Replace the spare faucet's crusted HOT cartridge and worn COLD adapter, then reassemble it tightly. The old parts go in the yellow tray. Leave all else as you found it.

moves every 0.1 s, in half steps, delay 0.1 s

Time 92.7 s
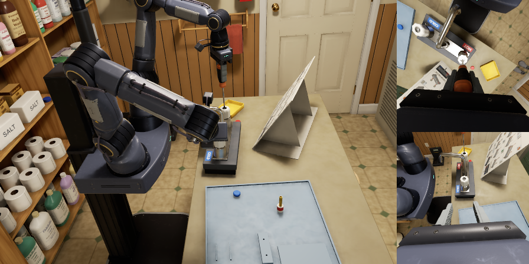C535 R497649455507571570599500490048e426575439 L512646551500600499488501599029e446571591

L501498503500622500500
L502500501500622500500
L500498500500622500500
L500498500500622500500
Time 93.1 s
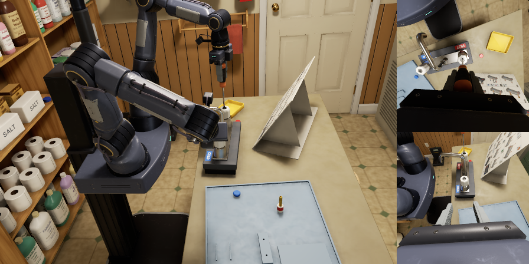C535 R497649455507571570599500490048e426575439 L513646551499600500568500574029e448571592

L499498502500622500500
L499500502500622500500e503502499
L500500500500622500500
L499498497498624499500
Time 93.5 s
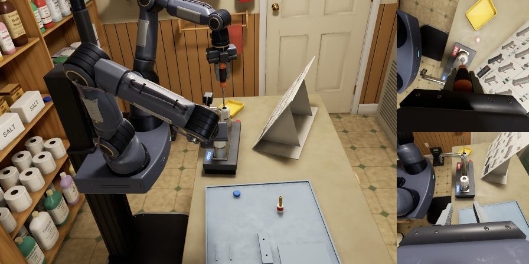C535 R497649455507571570599500490048e426575439 L513646551499600500600501496029e449572592

L500498500500622500500
L497498501500622500500
L498498499500622500500
L497498501500622500500
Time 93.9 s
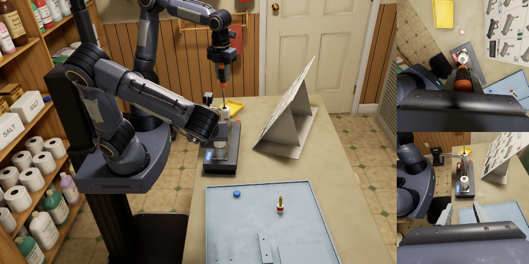C535 R497649455507571570599500490048e426575439 L513646551500600501562501421029e450572594

L497500501500614500500
L497508501500576500500
L498514499
L497510501
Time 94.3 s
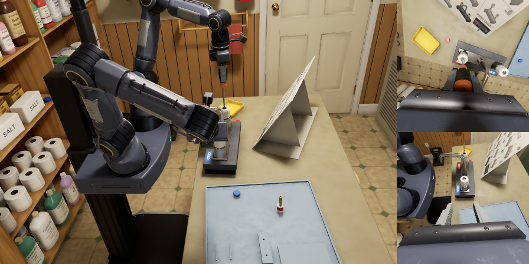C535 R497649455507571570599500490048e426575439 L513647550500600501501501400029e451573595

hold
hold
hold
L498506503499452502500
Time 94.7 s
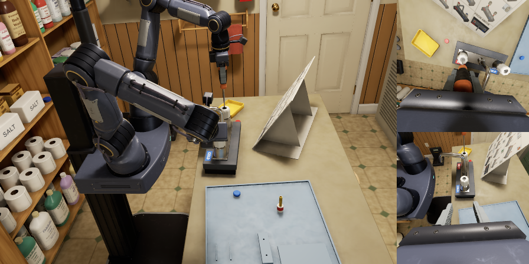C535 R497649455507571570599500490048e426575439 L513647550500600501501501400029e450573595

L498506503500404500500
L498506503500378500500
L498506503500376500500
L497506505499376502500
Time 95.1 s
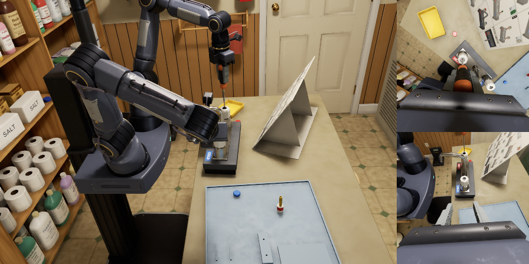C535 R497649455507571570599500490048e426575439 L513647551500600500568500427029e450572594

L495506504500376500500
L496506502500374500500
L496506502500374500500
L496506502500376500500
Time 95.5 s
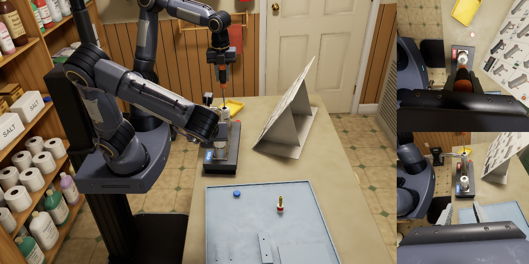C535 R497649455507571570599500490048e426575439 L513647551500600500600500503029e449572592

L495506501500374500500
L495506501500374500500
L495506501498374499500
L495506501498374499500
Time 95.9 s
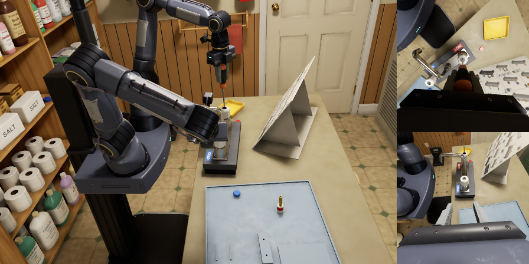C535 R497649455507571570599500490048e426575439 L512647551500600500561500579029e447571591

L495506501498376499500
L496506500499374502500
L497506501499372502500
L498506499499376502500
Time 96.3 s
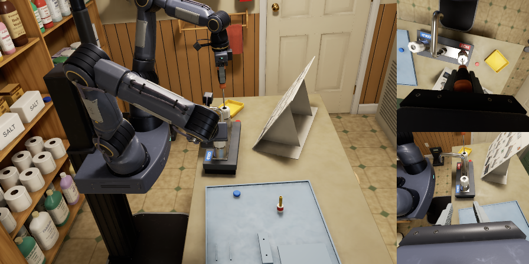C535 R497649455507571570599500490048e426575439 L512647551500600500479500598029e447571590

L496506500500376500500e493494484
L497506498500376500500
L497506498500374500500
L498506499500374500500
